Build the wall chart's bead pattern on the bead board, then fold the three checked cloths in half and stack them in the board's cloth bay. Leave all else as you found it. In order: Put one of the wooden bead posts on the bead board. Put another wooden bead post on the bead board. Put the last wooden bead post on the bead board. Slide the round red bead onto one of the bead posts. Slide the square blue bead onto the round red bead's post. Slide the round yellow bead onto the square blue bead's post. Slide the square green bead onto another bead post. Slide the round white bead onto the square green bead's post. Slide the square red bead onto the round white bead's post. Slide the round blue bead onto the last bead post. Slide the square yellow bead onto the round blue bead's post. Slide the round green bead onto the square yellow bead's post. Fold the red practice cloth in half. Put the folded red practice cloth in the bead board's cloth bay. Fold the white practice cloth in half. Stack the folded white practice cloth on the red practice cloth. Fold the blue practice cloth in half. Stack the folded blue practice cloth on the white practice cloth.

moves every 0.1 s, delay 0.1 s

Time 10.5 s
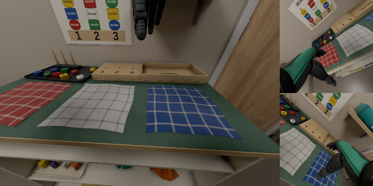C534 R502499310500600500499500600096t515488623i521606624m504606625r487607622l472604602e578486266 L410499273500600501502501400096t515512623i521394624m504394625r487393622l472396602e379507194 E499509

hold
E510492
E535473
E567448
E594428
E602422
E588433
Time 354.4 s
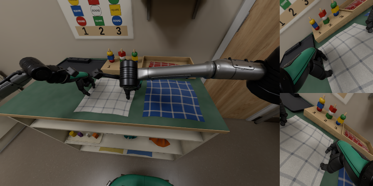C547 R487584331489599503510498599025t516519624i515575626m506543574r490540566l478539559e573526287 L435583339512599500483502402024t515480625i515426625m506457574r490460566l479461559e378551246 E506531

Ri500494500 Lt500494500i500505500
Rt500505500i500493500 L500505501t500494500i500505500
R500505502i500494500 Lt500498500i500505500
Ri500493500 Li500506500
Rt499501500i500492500 Li500506500
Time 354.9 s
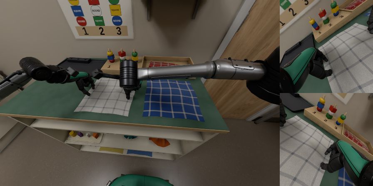C547 R487584331489599503510499599019t515521625i515567626m506543574r490540566l478539559e573526288 L435583339512599500483502402019t515479625i515433626m506457574r490460566l479461559e378551246 E506531

Rt500501500i501492500 Li500506500
Ri501490499 Li501506500
Rt500506499i501491498 Li501506500
Rt500516497i502484495m500500498r500500498l500501499 Li501506500
Rt501523495i503480492m500500497r500500497l501500497 Li500506500
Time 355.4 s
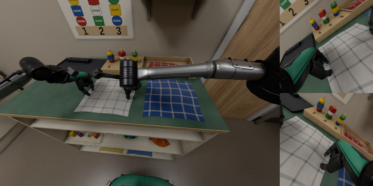C547 R487584331489599503510498599017t515519625i516559626m506543574r490540566l478539559e573526287 L435583339512599500483502402015t515479625i516442626m506457574r490460566l479461559e378551246 E506531

Rt502524494i503483492m500500497r500500497l501501497 Li500506499
Ri502490495m500500497r500500497 Li501507498
Rt500499500i499508503m500500503r500500503l500500502 Lt500496499
Rt500507499i498501501m500500501r500500501l500500501 Lt500488498i501507498m500500499r500500499
Rt501515496i500493497m500501498r500501498l500500499 Lt501481495i502512495m500500497r500500497l500500498
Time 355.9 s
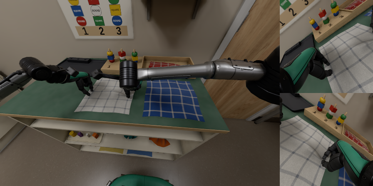C547 R487584331489599503510499599000t516530623i520545622m506543571r490540563l479540557e573526287 L435583339512599500483502402010t515479625i517451624m506457574r490460566l479461559e378551246 E506531

Rt501518495i501487494m500500497r500500497 Lt500496499i500500501m500500501r500499500l500500501
Rt501517495i502488495m500500497r500500497l501500498 Lt500493499i500497501m500500501r500500501l500500501
Rm500500497r500500497l501501498 Lt500490498i500502499m500500499r500500499l500500499
Rt501518495m500500497l501501498 Lt499496501i499498501m500500501r500500501l500500501
Rt502519494i503488494m500500497r500501497l500500498 Lt499500501m500500501l500500501
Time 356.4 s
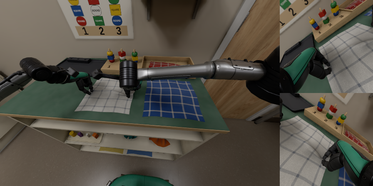C547 R487584331489599503510498599000t515531623i518545623m506544569r490540561l479540555e573526287 L435583339512599500483502402001t516472624i518455623m506457574r490460566l479461559e378551246 E506531

Rm500500497r500501497l500500498 Li499496502r500500501l500500501
Rt502519494i503487494m500500497l500500498 Lt500489498i501505498m500500499r500500499l500500499
Lt501481495i503513494m500500497r500500497l501500497
Rm500501498r499501499l500501499 Lt502475493i504517492r500500497
Rt502520494i503487494 Li503512493m500500497r500500497l501499497
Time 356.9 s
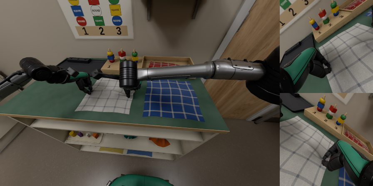C547 R487584331489599503510498599000t515531624i518544623m506544564r490541557l479540552e573526287 L435583339512599500483502402000t515470624i518459622m506457573r490460565l479461559e378551246 E506531

Rl500501499 Lt502476492m500500497r500500497l501500497
Rt502521493i503486493r500501499 Lt502476492i502511494m500500497r500500497l500500498
Lm500500497r500500497l500500498
Lm500500497r500500497l500500498
Lt502477492m500500497l500499498
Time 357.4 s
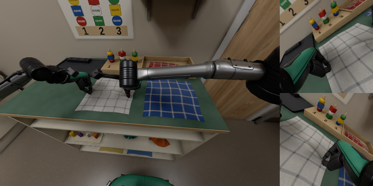C547 R487584331489599503510498599000t515531624i518544623m506545563r490543556l478542551e573526288 L435583339512599500483502402000t515468624i519459622m506457568r490460560l479461555e378551246 E506531

Lm500500497r500499498l500499498
R501503501 L500503502m500500497r500499498
R501499501 L500500502m500499498l500499499
R501496501 L500496502m500499498r499499499l500499499
R501493501499500500500t502522493 L500493502499500500500m500499499
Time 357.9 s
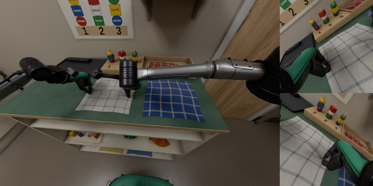C547 R487584331489599503510498599000t515531624i518544623m506545563r490543556l478542551e573526287 L435583339512599500483502402000t514467624i519459622m506456564r491459557l479459552e378551246 E506531

R501492500 L500493500i503514492r499499499l500499499
L500496499r500499499
Li503514492r500498499
Ri503485493 Li502510494
Lt503487496i501503498m500499498r500499498l500499499
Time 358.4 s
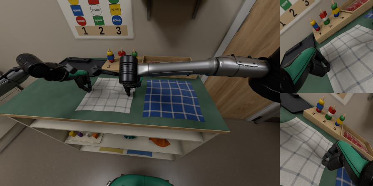C547 R487581331489599502510499599000t515531624i518545623m506545563r490543556l478542551e574525287 L435580338512599499483501402000t513466624i518458622m506455563r490458556l478458551e378551246 E506531

Rt502523492i503483491 Lt502496499i500495502r500499498
Rt503524492 Lt502498499i500496501m500500501r500500501l501501501
R499501500 Lt501498499m500501504r500501503l501502503
Lm500501505r500502504l501502504
Lm500501504r500501503
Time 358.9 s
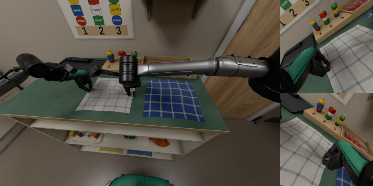C547 R487581331489599502510499599000t513534624i518545624m506545563r490543556l478542551e574525287 L435580338512599499483501402000t514464623i518452624m506455563r490457556l478459551e378551246 E506531

Lt501491497i501507497r500501502
Lt500499501i499496501m500501508r500502507l500502506
Rt505520493 Lt501504501i499490502m500500506r500501504l500501503
Rt505511497i501494497m500500502r500499502l500499501 Lt501510501i498482502m500500506
R501499500t504494500i498515502m500499506r500498507l501499503 L501499501t501515501i498480501r500500502l501500502
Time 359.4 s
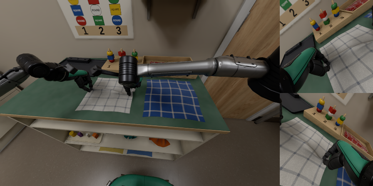C547 R487582331489599502510499599000t512535624i518545624m506545563r490543556l478542551e573525287 L435580338512599499483501402000t514464624i518448625m506457572r490460564l478461558e378551246 E506531

R501498500t504482501i497530502m500497509r500498506l501498507 Lt500517500i498480500
R501497500499500500500t504479501i497532501m500499508l500499505 L501498501499500500500t500514500i499485500l500500502
Ri498522500m500500506r500500502 L500497501t500508500i499492500r500500501l500500501
R501497501499500500500t500494500i499507499m500500502r500500502l500500502 L501497501499500500500
R501497501499500500500m500501502r500500502 L501498501
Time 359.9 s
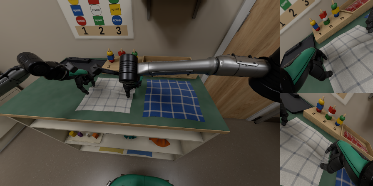C547 R487581331489599501510500599028t516517625i515577626m506543573r490540562l478540557e574525287 L435580339512599498483500402029t515484624i516422626m506457574r490460566l478461559e379552247 E506531

Ri500499500r500500502 L501498501499500500500
R501499500499500501500r500500502l501500501 L500498501
L500499500499500500500
L500499500
R500499499
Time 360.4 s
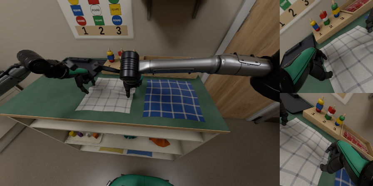C547 R488580331488599499510502599030t516516625i515578625m506544575r490540565l479540559e574524286 L436579339512599496483498402031t515485625i515422626m506457574r490460566l479461560e380552249 E506531

hold
hold
R500501500t499503500i500497500 L501500500
R499502501t499505500i500495500 L501501500
R499503501t500505500i500495500 L501503501
R499503501t500501500i500499500 L500504501
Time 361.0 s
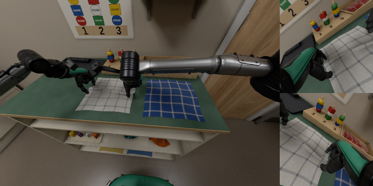C547 R488580331488599499510502599027t515518625i515575625m506544575r490540566l479540559e574525287 L436579339512599496483498402031t515485625i515422626m506457574r490460566l479461560e380553249 E506531

R500505501t501506499i501494499m500500499r500500499 L500505500
R500506500t500502500i500498500r500500501 L500505500
R500506500t500505499i500495499r500499500 L500506500
R500506500t501511498i501489498m500500497r500500498l500500498 L500506500
R500505500t500499500i500501500m500500501r500500501l500499501 L500505499
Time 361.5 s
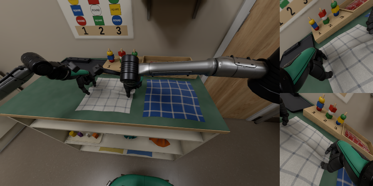C547 R488583332488599499510502599019t515523624i515570625m506544574r490540566l479540559e574526287 L436582340512599496483498402031t515485625i515422626m506457574r490460566l479461560e380554249 E506531

R500505499m500500501r500500501 L500504499
L500504499
R500504500i499507502 L500505500
Rt499496501i498507502
Rt499495501i498508502 Li500501500
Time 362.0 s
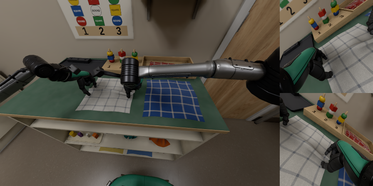C547 R487584332488599500510501599015t515525624i516566624m506544574r490540566l479539560e574527287 L436583340512599497483499402031t515485625i515422626m506457574r490460566l479461560e380554249 E506531

Ri498509501
Ri499510501
Rt500502500i499502501 Lt500496500i500503500
Rt500505500i500499501 Lt500494500i500505500
Ri500498501
R501505501t500505500i500496500 Lt500495500i500505500
Rt500506500i500496500 Lt500495500i500506500
Ri500496500 Lt500495500
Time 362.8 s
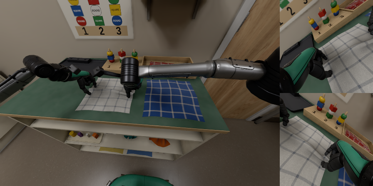C547 R487584332488599500510501599014t515526625i515565625m506544574r490540566l479539560e574526287 L436583340512599498483500402026t515481625i515423626m506457574r490460566l479461560e380554249 E506531

Rt500507500i500495500 Lt500495500i500502500
Rt500507499i500495499 Lt500494499
Rt501517495i502484495m500500498r500501498l500501498 Lt500494499
Rt502525491i504475491m500500497r500500497l501500497
Rt503524490i505474489m500500497l501500497 Lt500497500
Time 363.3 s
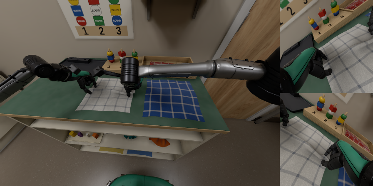C547 R487584332487599501510501599005t515533624i515562625m506544574r490540566l479539560e574526287 L436583340512599498483500402019t515474624i515423626m506457574r490460566l479461560e380554249 E506531

Rt502517493m500500497r500500497l501500497 Lt500498500
Rm500500497r500500497 Lt500498501
Rm500500497r500500497l500500497 Lt500497500
Rt502517492i504480491m500500497r500500497l500500498 Lt500497500
Rt502518492m500500497l500500498 Lt500495500
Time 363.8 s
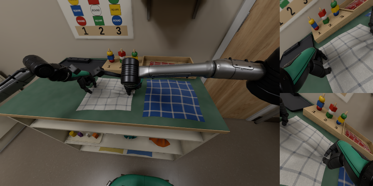C547 R488584332488599500510501599000t516540622i516556624m507544569r490540561l479539555e574527287 L436583340512599498483500402016t515471625i515423626m506457574r490460566l479461560e380554248 E506531

Rm500500497r500501497l500501498
Ri504479491m500500497 Lt500495500
Rm500500497l500501498 Lt500494499
Rm500501498r499501499l500501499 Lt500493499
Rt502519492i504479490m500501498l500501499 Lt500493498i500506499
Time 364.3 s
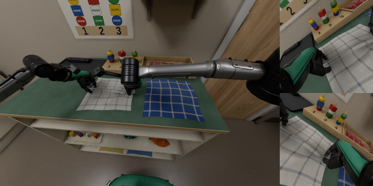C547 R488584332488599500510501599000t516540622i516555624m507544565r490541558l479540552e574527287 L436583340512599497483499402014t515468625i515423626m506457574r490460566l479461560e380554248 E506531

Rr500501499l500501499 Lt501485495i501516497m500500497r500500498l500500498
Rr500501499 Lt502478491i503525494r500500497l501500497
Lt503479491i504527493m500500497
Rr500502499 Lm500500497r500500497l501499497
Lt501488495i502516495m500500497r500500497
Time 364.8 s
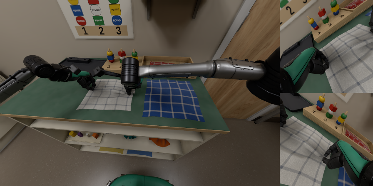C547 R488584332488599500510501599000t516540622i517555624m507545562r490542556l478541551e574526287 L436583340512599497483499402000t516451620i516436623m506457572r490460564l479461558e380554248 E506531

Lm500500497l500500498
Lt501488494i502517494m500500497r500500497l500500498
Ri504478490 Lt501487494i502518494m500500497l500500498
Lm500500497r500499497l500499498
Lm500500497l500499498
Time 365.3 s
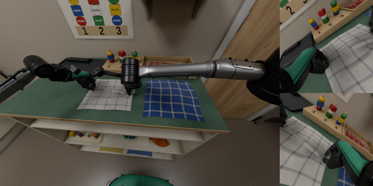C547 R488584332488599500511501599000t516540622i516555624m507545562r490543556l478541551e574526287 L436583340512599497483499402000t517450620i517436624m506456567r490460559l479460554e380554248 E506531

Rt502520492
R500502498 L500500500500500501500t502486493i503519493m500499498r499499499
R500500498 L500497500l500499499
R500499499t502520491 L500494500501500500500m500499499r500499499
R500497499i504477489 L500493500r500499499
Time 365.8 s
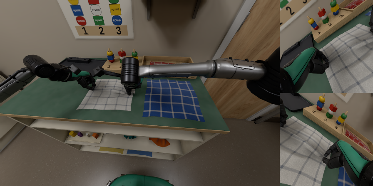C547 R488584332488599500510501599000t516540623i516555625m507545562r490543556l478541551e574526287 L436583340511599497483499402000t517450620i517436624m506456563r490459557l478459552e380554248 E506531

L500495500
Lr500499499
hold
hold
hold
hold
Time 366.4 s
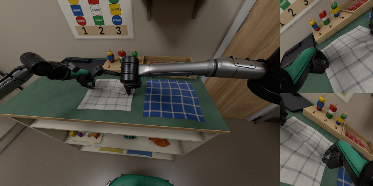C547 R488583332488599499510502599000t517540623i518555625m507545562r490543556l478541551e574526287 L436581340511599498483500402000t517450620i517436624m506455563r490457556l478458551e380553248 E506531

L500500500501500500500
L500499500t500494497i501514496m500500502r500500501l500500501
L500498500502500500500t499514503i499500500m500501506r500503503l500500503
L500498500502500499500t498531504i498488501m500501510r500502506l500501505
L500498501503500499500t498534503i498484501m500501509r500502509l501502507
L500498501503500500500t499524501i499486501
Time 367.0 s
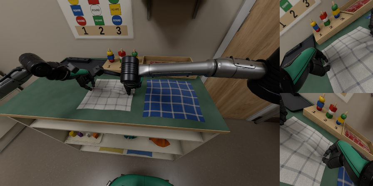C547 R488583332488599499510502599000t517540623i518555625m507545562r490543556l478541551e574526287 L436580340512599501483503402010t515469624i516431625m506457570r490460560l478459555e379553247 E506531

L499498501503500500500t500510500l501501503
L500498501i500499500m500500501
L500499500502500500500
L500499500l500500501
hold
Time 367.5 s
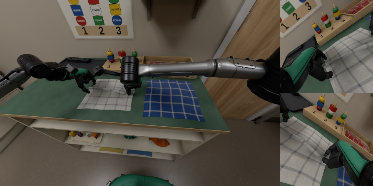C547 R488583332488599499510502599000t517540623i518555625m507545562r490543556l478541551e574526287 L436579341512599505483507402031t515485624i515422625m506457574r490460566l479461559e379552246 E506531

hold
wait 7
L500502501
L500505502
L500507502
L500507501
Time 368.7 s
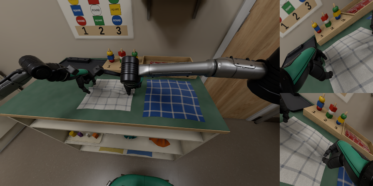C547 R488583332488599499510502599000t517540623i518555625m507545562r490543556l478541551e574526287 L436580342512599505483507402031t515485624i515422625m506457574r490460566l479461560e379552246 E506531

L500506500
L500504500
hold
L500503501
L501503502
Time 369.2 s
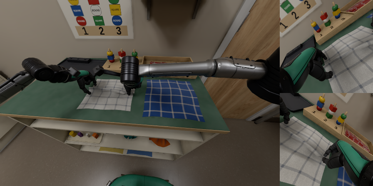C547 R488583332488599500510502599000t517540623i518555625m507545562r490543556l478541551e574526287 L436582342512599505483507402031t515485624i515422625m506457574r490460566l479461560e379553246 E506531

L501503503t500499500
L501503505
L501503506
L501503506t501496500
L501503506t501493500
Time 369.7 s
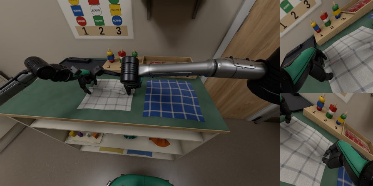C547 R488583332488599500510502599000t517540623i518555625m507545562r490543556l478541551e574526287 L436582344512599504483507402035t514490624i515422625m506457574r490460566l479461560e380555248 E506531

L501503507t501491500
L502503507t501489500
L502503507t501488500
L501503506t501486500
Lt501487499
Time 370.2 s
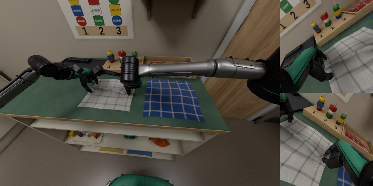C547 R488583332488599500510502599000t517540623i518555625m507545562r490543556l478541551e574526287 L437582346512599504483506402035t515489625i515422625m506457574r490460566l479461560e382557251 E506531

L500503503t501487499
Lt500488499
Lt500489499
hold
hold
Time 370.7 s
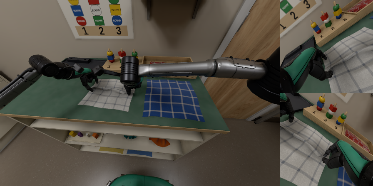C547 R488583332488599500510502599000t517540623i518555625m507545562r490543556l478541551e574526287 L437582347512599504483507402028t515482624i515422625m506457574r490460566l479461560e382557251 E506531

Lt500493499
hold
Lt500496500i500503500
L500500500t499500500i500505500
L500498499500500500500t499501500
L500498498499500500500t500501500i500505500
L499498497498500500500t500501500i500505500
L499499496498500500500
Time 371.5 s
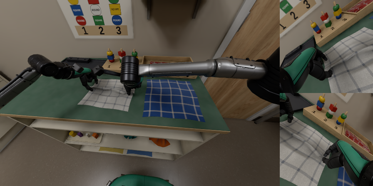C547 R488583332488599499510502599000t517540623i518555625m507545562r490543556l478541551e574526287 L437582346512599504483506402025t515481624i515426625m506457574r490460566l479461560e382557251 E506531

L499500496498500500500i500505500
L500501495i500505500
L500500495499500500500i500505500
L500500496499500500500i500505500
L500500496i500505500
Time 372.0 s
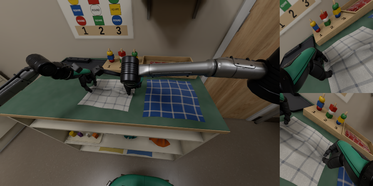C547 R488583332488599499510502599000t517540623i518555625m507545562r490543556l478541551e574526287 L436582344512599501483503402022t515482624i515433625m506457574r490460566l479461560e382556250 E506531

L499501496i500505500
L499501496i501505500
L499500497i501505500
L500500497i501505500
Li500505500
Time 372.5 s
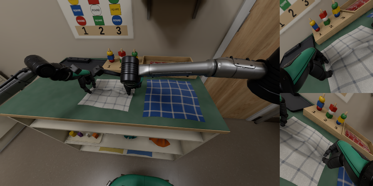C547 R488583332488599499510502599000t517540623i518555625m507545562r490543556l478541551e574526287 L436582342512599501483503402018t515482624i516441626m506457574r490460566l479461560e381555249 E506531

Li500505500
L500500499i501506499
Li501506499
Li501506499
hold
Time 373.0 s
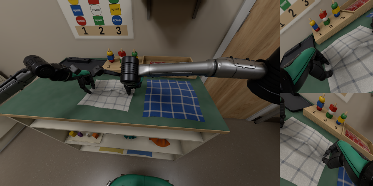C547 R488583332488599499510502599000t517540623i518555625m507545562r490543556l478541551e574526287 L436582342512599500483503402015t515482624i517448625m506457574r490460566l479461560e380554248 E506531

Lt500496500i500501500
Lt501484498i502510496m500500499r500500499l500500498
Lt501475495i503518492m500500497r500500497
Lt502472492i504523487l501500497
L500500500t502476492i504520488m500500497r500500497
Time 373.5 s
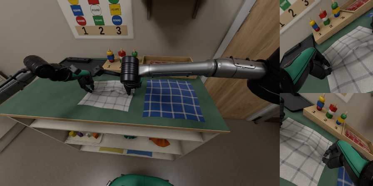C547 R488583332488599499510502599000t517540623i518555625m507545562r490543556l478541551e574526287 L436582342512599500483503402002t515473624i518456623m506457574r490460565l479461559e380554248 E506531

Lm500500497r500500497l501499498
Lt502476492m500500497r500500497l500500498
R500498500 L500498500m500500497r500500497l500500498
R500496500501500499500 L500496499t502476492m500500497r500500497l500500498
R500494500502500499500 L500494499501500500500m500500497l500499498
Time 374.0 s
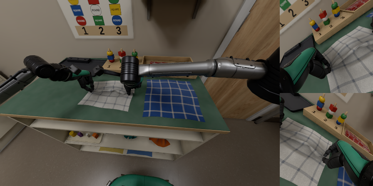C547 R488583332488599499510502599000t517540623i518555625m507545562r490543556l478541551e574526287 L436582342512599500483502402000t515470623i518456623m506457568r490460560l479460555e380554248 E506531

R500493499502500500500 L500492499t502476492m500500497r500499498l500499498
R500490499502500500500i503477489 L501489499502500500500m500500497l500499498
R500489500503500500500 L501487499m500499498r499499498l500499498
R500488499503500499500t501521491 L500487499502500500500r499499499
R500489499503500499500 L500488498m500499499
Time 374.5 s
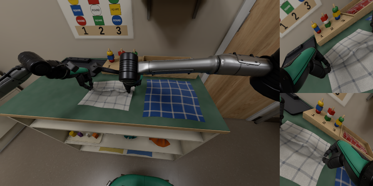C547 R488579332489599503510498599000t516540623i516555625m507545562r490543556l478541551e574524287 L436578341512599502482505402000t515469624i518456623m506456564r490459557l478459552e380553248 E506531

R499490499503500500500 L500489498501500499500t503476491m500499499r500498499
R500491500503500500500 L501490499501500499500
R500493500 L500493499501500500500
R500495500 L500495499501500500500
hold
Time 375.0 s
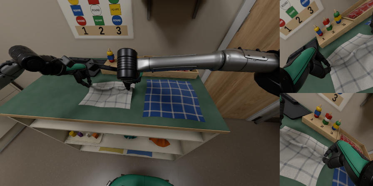C547 R488574332489599508510493599000t516540623i516555625m507545562r490543556l478541551e574521286 L437573341513599505483507402000t515469624i518456623m506455563r490457556l478458551e379551248 E506531

R500499500501500500500
hold
hold
R501498499 L500497500501500500500
R501496499501500500500 L500495500
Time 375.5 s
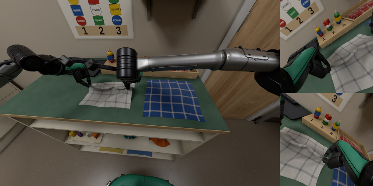C547 R487574332489599509510492599000t516540623i516555625m507545562r490543556l478541551e574521286 L436572341513599505483507402000t515469624i518456623m506455563r490457556l478458551e379551247 E506531

R501493499502500499500 L500492500502500500500
R500491499503500499500 L500490499503499500500
R500488499504499499500 L499487499504499500500
R501486499505499500500 L499484499504499499500
R502485499506499500500 L500483499504499499500
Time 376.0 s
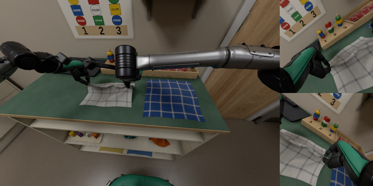C547 R488570332490599513510488599000t516540623i516555625m507545562r490543556l478541551e574519286 L436568341513599509483511402000t515469624i518456623m506455563r490457556l478458551e378549246 E506531

R502485499506500499500 L500483499505500499500
R501485500506500499500 L500483500506500500500
R500486499506500499500 L500483500506500499500
R501486500506500499500 L500483500506500499500
R502486500506500499500 L500483499506500499500
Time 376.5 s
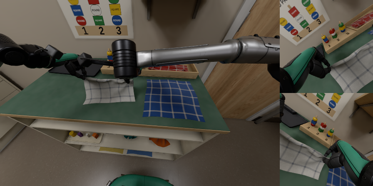C547 R488563332491597523509478597000t516540623i516555625m507545562r490543556l478541551e575515285 L436560341514597518484521403000t515469624i518456623m506455563r490457556l478458551e377546244 E506531

R501486500506500500500 L500483499507500499500
R501487499506500500500 L501484500507500499500
R501488500505500499500 L501486500505500499500
R501491500504500499500 L500488500504500500500
R500493500 L500491500503500500500
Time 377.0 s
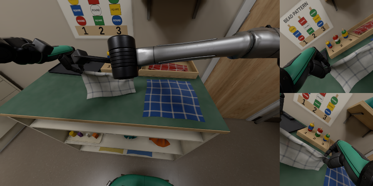C547 R489557332492594532509469595000t516541623i516555625m507545562r490543556l478541551e576512284 L437552341516595528484531406000t515469624i518456623m506455563r490457556l478458551e377548243 E506531

R500495499502500500500 L500494500503500500500
L500496500
hold
hold
hold
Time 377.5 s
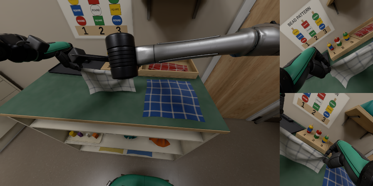C547 R489554332493593535509465593000t516541623i516555625m507545562r490543556l478541551e576511284 L437549342516593533485535408000t515469624i518456623m506455563r490457556l478458551e377549243 E506531

hold
hold
hold
hold
hold
